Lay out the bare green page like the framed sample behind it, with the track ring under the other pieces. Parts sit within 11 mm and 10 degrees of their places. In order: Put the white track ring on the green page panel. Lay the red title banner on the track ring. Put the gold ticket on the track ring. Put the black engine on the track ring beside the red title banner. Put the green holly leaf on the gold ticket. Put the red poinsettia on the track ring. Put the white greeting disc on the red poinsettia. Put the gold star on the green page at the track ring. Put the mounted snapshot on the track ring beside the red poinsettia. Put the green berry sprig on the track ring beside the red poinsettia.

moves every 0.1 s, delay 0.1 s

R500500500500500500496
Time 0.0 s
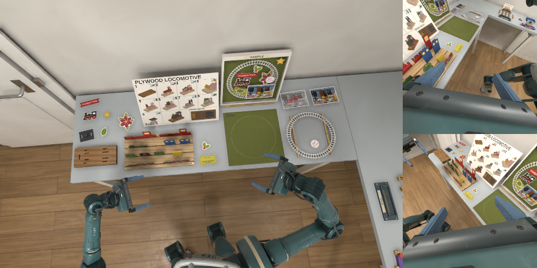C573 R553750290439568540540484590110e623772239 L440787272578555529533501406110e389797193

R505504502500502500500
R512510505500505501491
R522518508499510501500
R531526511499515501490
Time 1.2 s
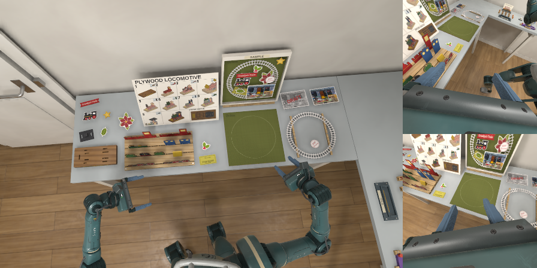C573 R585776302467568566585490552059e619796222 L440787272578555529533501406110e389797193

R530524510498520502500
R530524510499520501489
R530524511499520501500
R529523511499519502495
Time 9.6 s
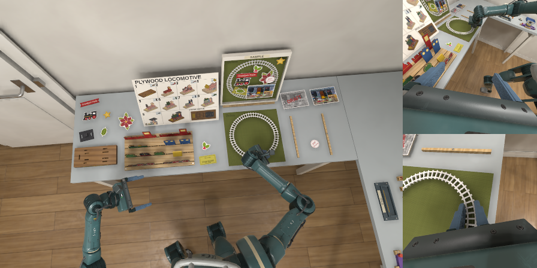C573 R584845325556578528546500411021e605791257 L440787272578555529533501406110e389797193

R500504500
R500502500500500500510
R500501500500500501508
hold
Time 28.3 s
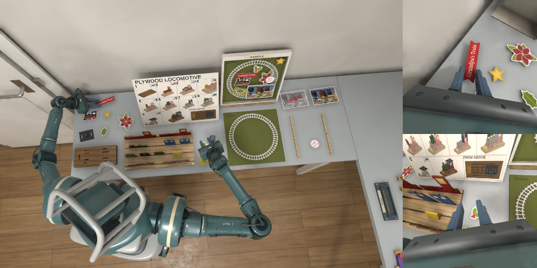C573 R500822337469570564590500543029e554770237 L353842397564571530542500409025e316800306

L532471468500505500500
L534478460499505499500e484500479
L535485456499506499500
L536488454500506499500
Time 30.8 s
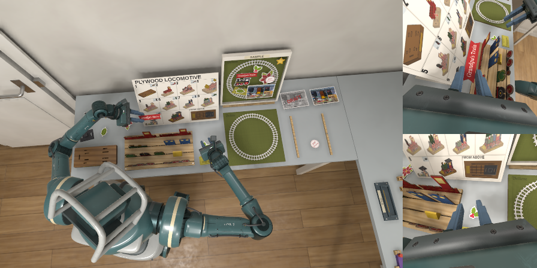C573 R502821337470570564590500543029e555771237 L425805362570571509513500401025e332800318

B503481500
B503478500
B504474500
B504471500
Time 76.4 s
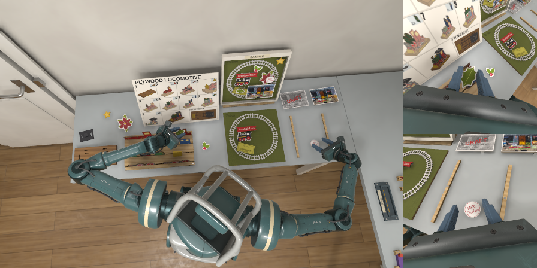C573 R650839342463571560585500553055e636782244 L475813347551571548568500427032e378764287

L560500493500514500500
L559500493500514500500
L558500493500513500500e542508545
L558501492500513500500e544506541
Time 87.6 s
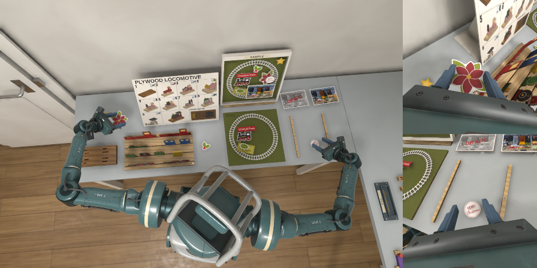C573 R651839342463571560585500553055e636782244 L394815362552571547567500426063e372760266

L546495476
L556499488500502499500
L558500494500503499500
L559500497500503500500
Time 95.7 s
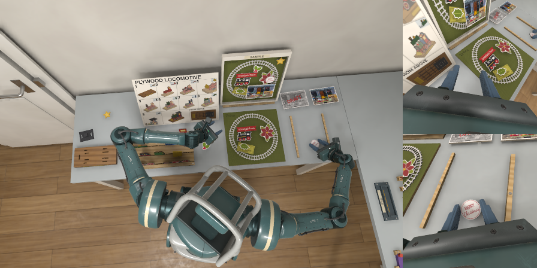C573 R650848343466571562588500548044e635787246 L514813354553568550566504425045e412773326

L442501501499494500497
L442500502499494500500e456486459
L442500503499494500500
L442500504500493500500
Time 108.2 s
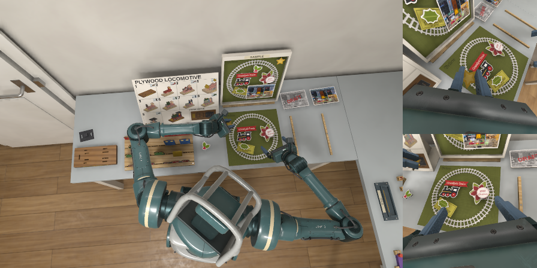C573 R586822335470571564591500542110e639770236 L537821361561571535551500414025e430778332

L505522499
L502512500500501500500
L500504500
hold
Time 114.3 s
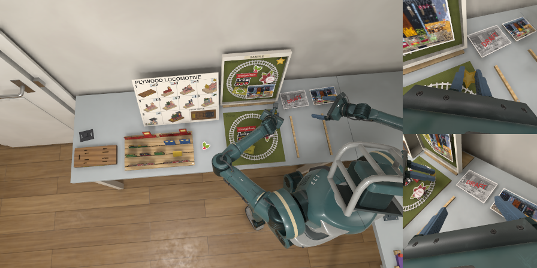C573 R649822384441571539555500583110e746770327 L596835382536571561586500449025e521785300

L499507499
L499504499
hold
hold
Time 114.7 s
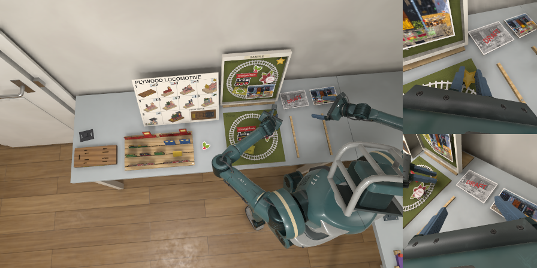C573 R649822384441571539555500583110e746770327 L596839382536571561586500449025e521787299

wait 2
L502502505
L503504509
L504505512
L504506512500499500500
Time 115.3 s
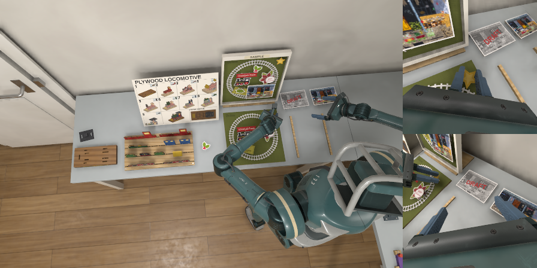C573 R649822384441571539555500583110e746770327 L597840384536571561586500449025e522788300

L503508509
L502510505
L501510502
L501508500
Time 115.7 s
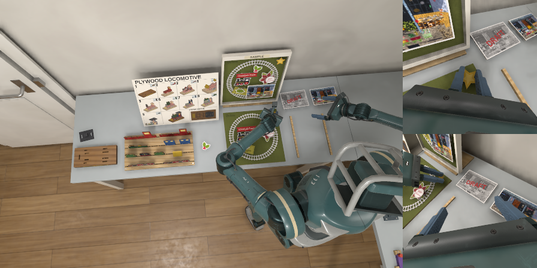C573 R649822384441571539555500583110e746770327 L598843388536571561586500449025e525789303

L499505500
L499503500500500500510
L499502500500500500508
L500501500
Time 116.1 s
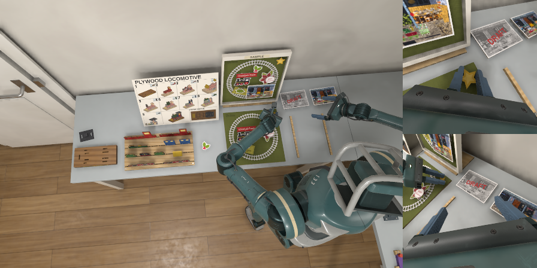C573 R649822384441571539555500583110e746770327 L598845388536571561586500449033e526791302

hold
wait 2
L498492499
L495483497e491488499
L482475491500499500500e481482492
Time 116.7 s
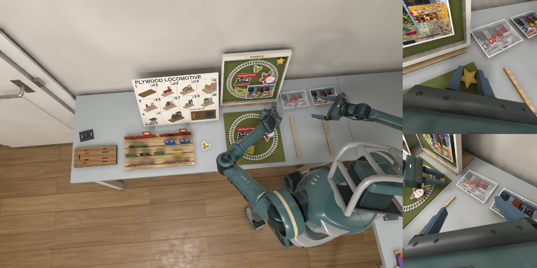C573 R649822384441571539555500583110e746770327 L598845387536571561586500449033e526790302

L470474484500499500509
L459479479
L455488476500500500513
L452495475
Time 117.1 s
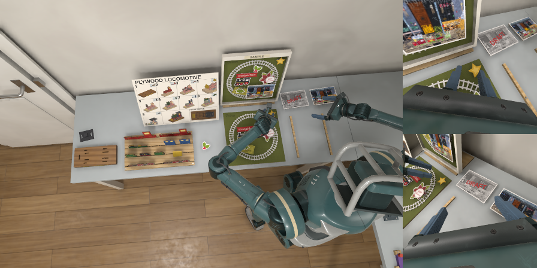C573 R649822384441571539555500583110e746770327 L586835381535571561587501450042e515783295

L451498475500499500506e472486460
L451500474e476484461
L452500474
L452500475
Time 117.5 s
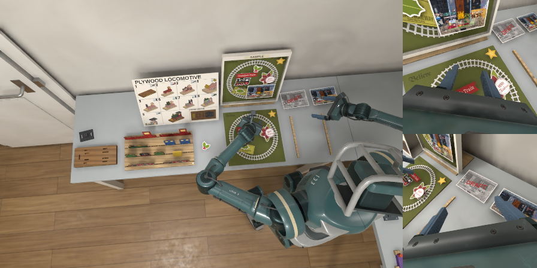C573 R649822384441571539555500583110e746770327 L566833371534571562587501451052e503777278

L451500475500499499500
L451500475
L451501475499499500503
L450500475
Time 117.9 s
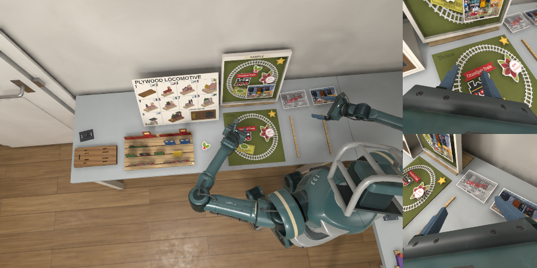C573 R649822384441571539555500583110e746770327 L546833360534570562588500452052e497772261

L451501474
L451501474500499500500
L452501475
L456500477
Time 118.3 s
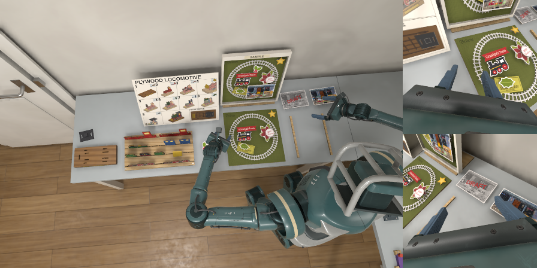C573 R649822384441571539555500583110e746770327 L525833349534571562588500453055e495769245

L462500480
L472500485500500501500
L483500491
L492500496
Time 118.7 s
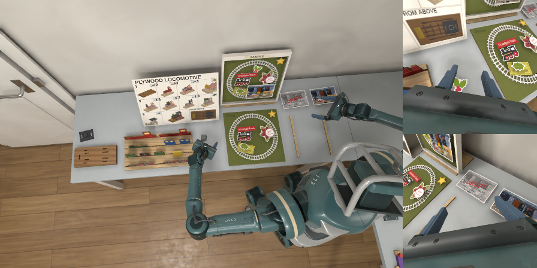C573 R649822384441571539555500583110e746770327 L509833341533571563588500453055e496767236

hold
hold
hold
B500502499
B500509496
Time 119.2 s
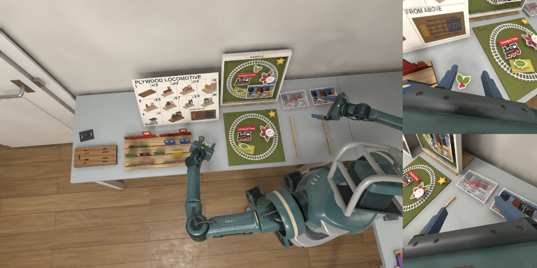C573 R649822384441571539555500583110e746770327 L507833340533571563588500453055e496767236

B501515493
B501518492
B501513494
hold
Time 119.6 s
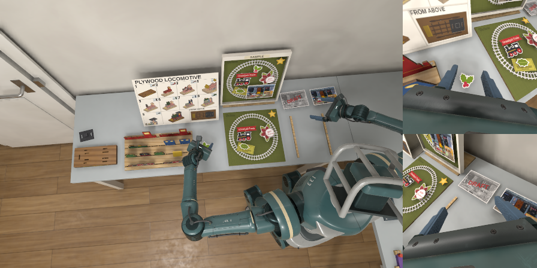C573 R646822382442571540556500583110e743770324 L504833340534571562588500452055e491767236

hold
hold
hold
hold
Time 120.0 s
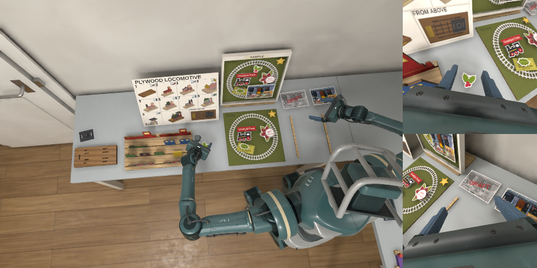C573 R645822382442571540557500582110e742770323 L503833340534571562587500451055e489767236

hold
R504504506500497500500
R509507513500493500500
R515512520500488500500
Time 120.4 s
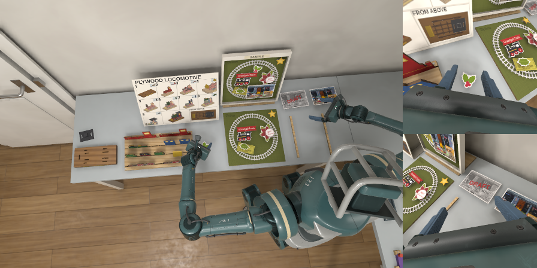C573 R646822383442571539556500583110e742770323 L503833340534571562587500451055e490767236

R519514525500485500500
R520515527500482500500
R520514527500480500500
R519512526500480500500
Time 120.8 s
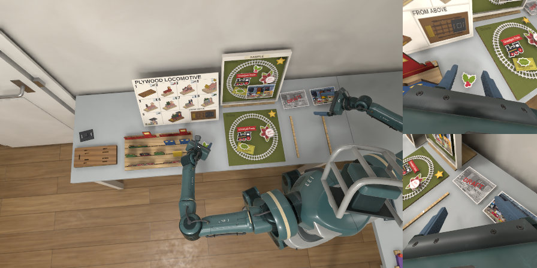C573 R653828393435571527538500592110e740773325 L503833340534571562587500451055e489767236

R519511526500481500500
R518511524501483501500
R517512522501486500500
R515512518500489500500
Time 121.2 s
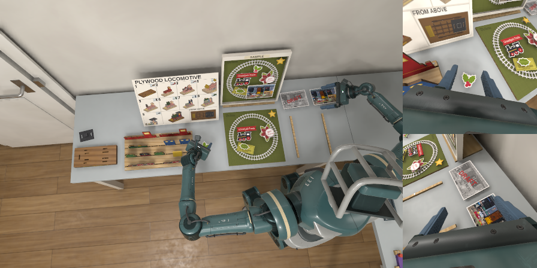C573 R661833403430571508512500599110e732783332 L503833340534571562587500451055e489767236

R511511515500491500500
R508509511500494500500
R505506507500496499500
R503503503
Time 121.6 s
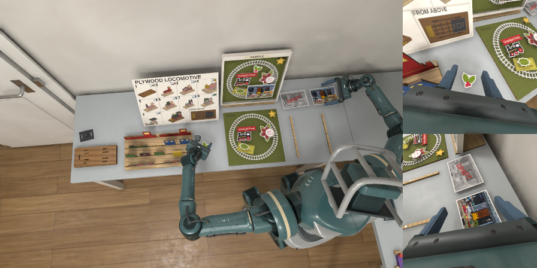C573 R666837410429570498498500600110e724788339 L503833340534571562587500451055e489767236

R501502502
R501501500
hold
hold
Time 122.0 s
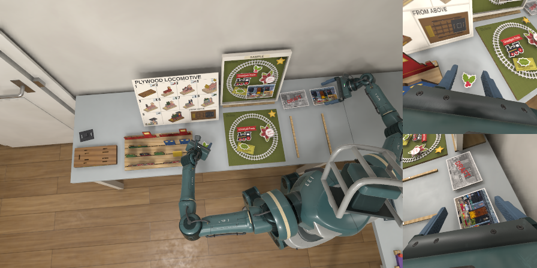C573 R667838411429571497496500600110e723789340 L503833340534571562587500451055e489767236

hold
R499505503500499500500
R498511505
R498515505500499500500
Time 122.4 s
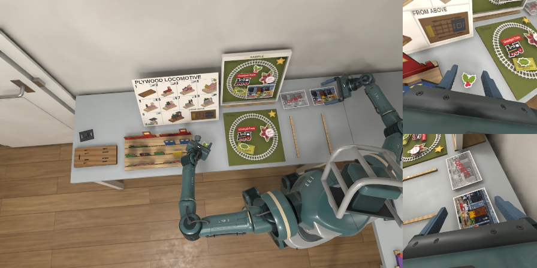C573 R666840411429571497495500600110e722789340 L503833340534571562587500451055e489767236

R499516503
R500514501
R500512500
R501508501
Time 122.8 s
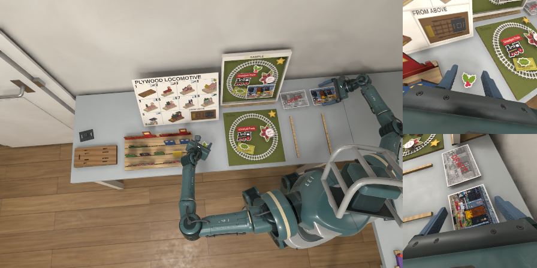C573 R666846412429571496495500600110e718792342 L503833340534571562587500451055e489767236

R500505500
hold
hold
hold
R500500500500500500494
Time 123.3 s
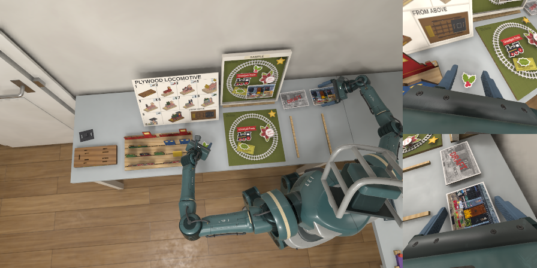C573 R666847412429571496495500600110e718793342 L503833340534571562587500451055e489767236

hold
hold
R500500500500500500494
hold
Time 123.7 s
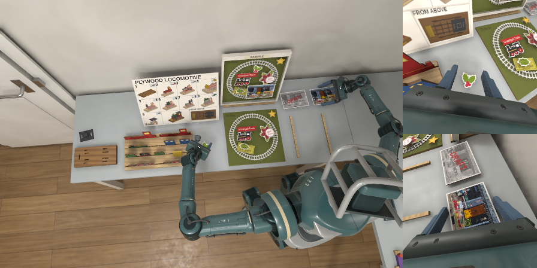C573 R666847412429571496495500600104e718793342 L503833340534571562587500451055e489767236

R500500500500500500494
hold
hold
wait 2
R499492499
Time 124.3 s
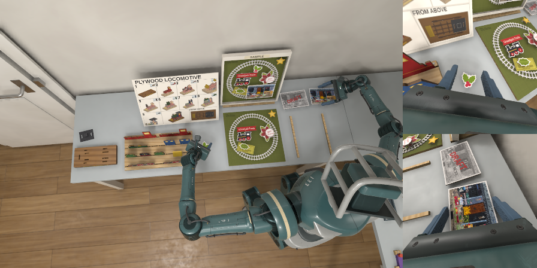C573 R666847412429571496495500600099e718793342 L503833340534571562587500451055e489767236

R495483496
R485474487
R474473477500499500500
R465478469
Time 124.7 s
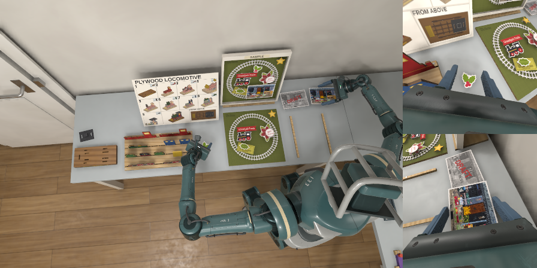C573 R662840409430571496495500600099e721790340 L503833340534571562587500451055e489767236

R460487465
R458494463
R457497462
R457498463500499500500
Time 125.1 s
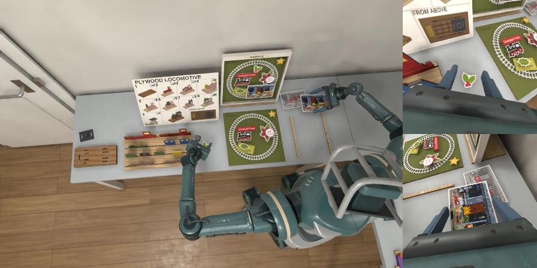C573 R645835394430571496494500600099e727788336 L503833340534571562587500451055e489767236

R458500463
R458500463
R458501463
R457500463500499500500
